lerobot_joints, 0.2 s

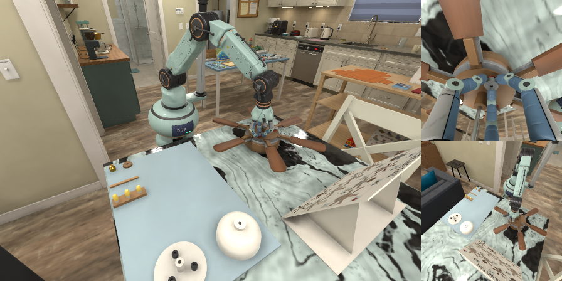R joints -17 33 84 8 57 168, 509 204 101, -8 14 -99, -91 -42 1, 20, tips 0 -18 146, 15 9 145, -17 9 147. Torso joints 282. Base. Camera 1032 -369 574, -71 42 -57, 51 86 0
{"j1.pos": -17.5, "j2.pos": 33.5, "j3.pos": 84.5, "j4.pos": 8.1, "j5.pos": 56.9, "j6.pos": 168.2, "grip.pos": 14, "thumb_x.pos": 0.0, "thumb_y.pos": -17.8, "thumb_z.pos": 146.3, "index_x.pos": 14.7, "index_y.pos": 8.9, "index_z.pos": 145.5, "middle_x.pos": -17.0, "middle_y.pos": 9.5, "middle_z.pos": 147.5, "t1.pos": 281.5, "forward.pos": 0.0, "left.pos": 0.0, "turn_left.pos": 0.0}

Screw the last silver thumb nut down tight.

{"j1.pos": -17.4, "j2.pos": 33.5, "j3.pos": 84.4, "j4.pos": 8.2, "j5.pos": 57.0, "j6.pos": 167.9, "grip.pos": 4, "thumb_x.pos": 0.0, "thumb_y.pos": -13.3, "thumb_z.pos": 144.3, "index_x.pos": 10.8, "index_y.pos": 5.4, "index_z.pos": 143.5, "middle_x.pos": -11.0, "middle_y.pos": 6.5, "middle_z.pos": 145.0, "t1.pos": 281.5, "forward.pos": 0.1, "left.pos": 0.0, "turn_left.pos": 0.0}
